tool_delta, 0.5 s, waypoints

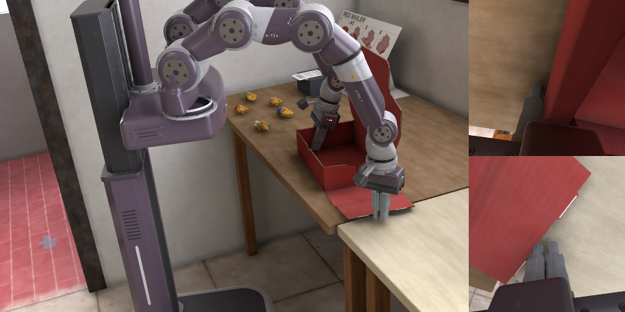R 272 730 1134, -1 100 0, 82 1 -57, 6. L 169 733 1566, -34 94 2, 15 7 -99, 16. Base. Camera 754, -5 43 90, 99 11 0

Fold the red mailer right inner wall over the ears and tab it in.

R514485467507506508502 L499501507502495500496 B500500500
